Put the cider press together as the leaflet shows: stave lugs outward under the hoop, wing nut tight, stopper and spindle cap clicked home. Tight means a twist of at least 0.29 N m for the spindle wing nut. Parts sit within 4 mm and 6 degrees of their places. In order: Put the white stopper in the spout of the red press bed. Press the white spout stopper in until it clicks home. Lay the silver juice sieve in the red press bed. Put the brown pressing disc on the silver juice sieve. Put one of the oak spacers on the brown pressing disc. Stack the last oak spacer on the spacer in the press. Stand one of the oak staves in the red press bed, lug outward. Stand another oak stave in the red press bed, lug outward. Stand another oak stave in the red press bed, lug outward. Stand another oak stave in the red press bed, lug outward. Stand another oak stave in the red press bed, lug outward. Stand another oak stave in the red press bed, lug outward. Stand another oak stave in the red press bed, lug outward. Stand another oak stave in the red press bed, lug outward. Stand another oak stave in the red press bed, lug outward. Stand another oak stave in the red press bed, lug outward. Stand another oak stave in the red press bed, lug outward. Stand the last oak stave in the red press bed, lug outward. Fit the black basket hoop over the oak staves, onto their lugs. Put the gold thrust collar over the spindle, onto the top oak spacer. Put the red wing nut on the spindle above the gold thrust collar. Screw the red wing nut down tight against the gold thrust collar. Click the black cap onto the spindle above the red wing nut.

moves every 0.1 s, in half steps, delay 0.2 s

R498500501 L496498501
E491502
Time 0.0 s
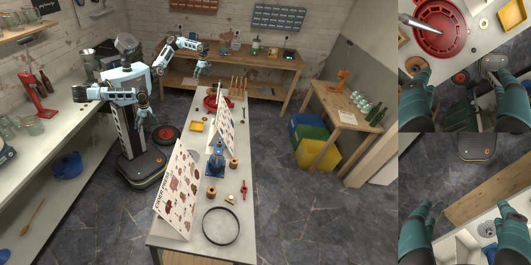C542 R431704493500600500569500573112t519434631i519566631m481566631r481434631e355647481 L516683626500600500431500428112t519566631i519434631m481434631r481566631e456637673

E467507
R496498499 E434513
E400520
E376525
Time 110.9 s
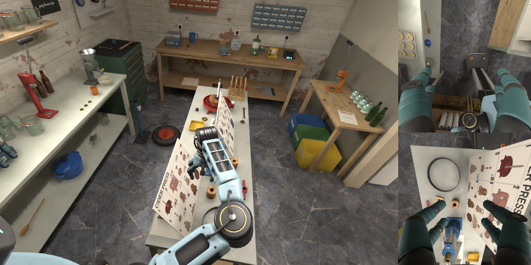C542 R516676379500600500400500507065t519460631i519540631m481540631r481460631e533626305 L351625344500600500600500502112t519566631i519434631m481434631r481566631e317591279

B462441551
B463443549
B465446547
B467449545
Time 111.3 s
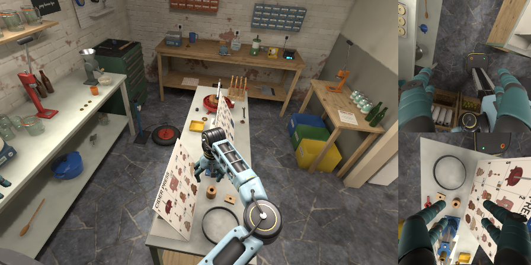C542 R522676378500600500400500491065t519460631i519540631m481540631r481460631e551626307 L365624317500600500598500518112t519566631i519434631m481434631r481566631e341591248

B468452542
B470455539
B473459536
B476463532
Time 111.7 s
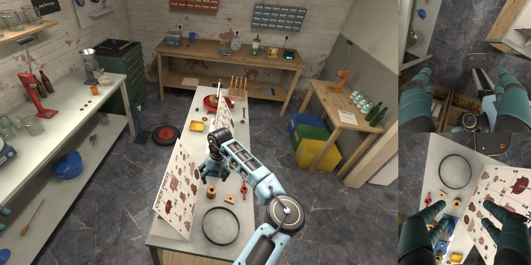C542 R527676377500600500403500478065t519460631i519540631m481540631r481460631e565626311 L380625296500600500595500531112t519566631i519434631m481434631r481566631e366591224

B478468528
B481472524
B484477520
B488482516
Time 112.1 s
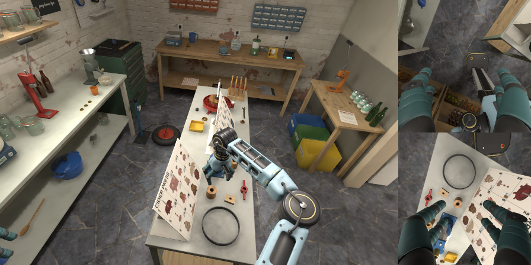C542 R532676377499600500405499467065t519460631i519540631m481540631r481460631e577626316 L394624281500600500591500541112t519566631i519434631m481434631r481566631e389591206

B491487512
B495492507
B498497503
B498497503
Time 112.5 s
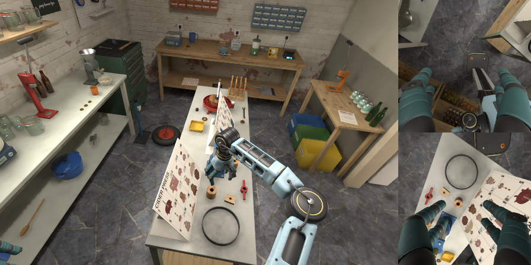C542 R533676378499600500407500463065t519460631i519540631m481540631r481460631e581626318 L400624275500600500589500545112t519566631i519434631m481434631r481566631e397591201

B495493506
B491487511
B488482515
B485477520
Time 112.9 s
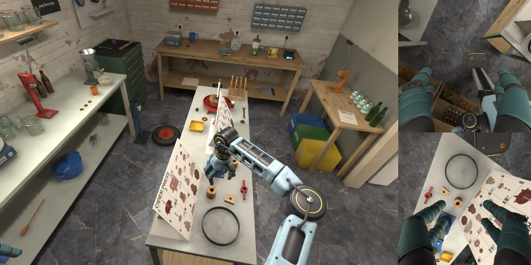C542 R532676378500600500407500462065t519460631i519540631m481540631r481460631e582626318 L399625274500600500589500546112t519566631i519434631m481434631r481566631e399591200

B481472524
B478468528
B476464531
B474459535
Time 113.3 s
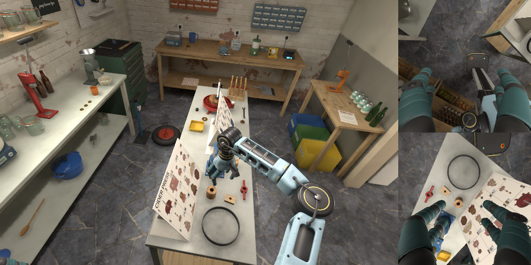C542 R536676378500600500410500456065t519460631i519540631m481540631r481460631e590626323 L411625265500600500586500552112t519566631i519434631m481434631r481566631e417591190

R502500498 B471455538
B469451541
B467448544
B465445547
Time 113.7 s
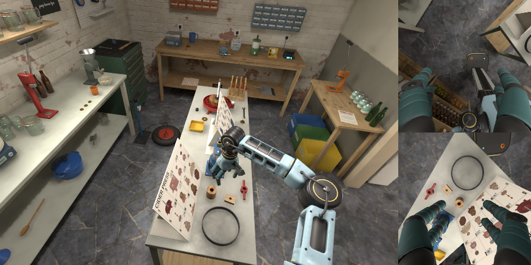C542 R539676379500600500415500448065t519460631i519540631m481540631r481460631e597626328 L425625255500600500581500559112t519566631i519434631m481434631r481566631e435591182

B464443549
B463441550
B462439551
B461438553
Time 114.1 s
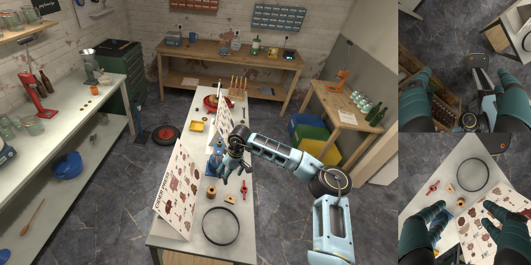C542 R545676381500600500423500437065t519460631i519540631m481540631r481460631e609626339 L449625243500600500572500570112t519566631i519434631m481434631r481566631e469591172

B461437554
B460436554
B460436553
B461437553
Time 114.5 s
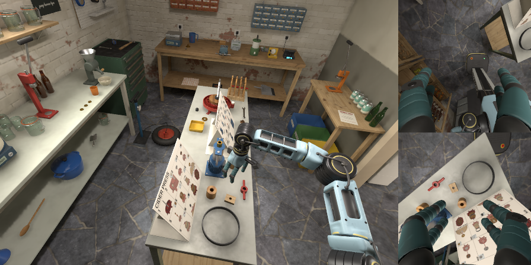C542 R551676385500600500433500425065t519460631i519540631m481540631r481460631e620626353 L477625233500600500560500580112t519566631i519434631m481434631r481566631e508591166

B462439552
B463440551
B463442549
B465444548
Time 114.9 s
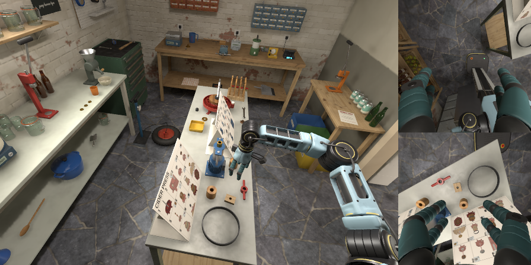C542 R556676389500600500446500416065t519460631i519540631m481540631r481460631e630626369 L508624228500600500546500589112t519566631i519434631m481434631r481566631e548591167

B466447545
B468450543
B470453540
B473457537
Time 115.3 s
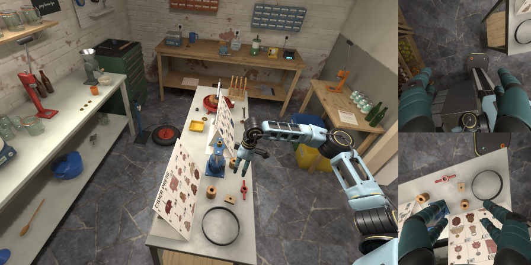C542 R561676394500600500460500408065t519460631i519540631m481540631r481460631e637626387 L539624227500600500532500595112t519566631i519434631m481434631r481566631e592591174

B475462533
B477466529
B480470525
B483475522
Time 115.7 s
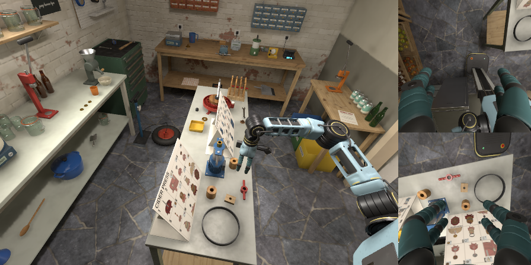C542 R563677398500600500469499405065t519460631i519540631m481540631r481460631e639626396 L557624230500600500522500597112t519566631i519434631m481434631r481566631e611591180

B487480518
B490485513
B493490508
B497495504
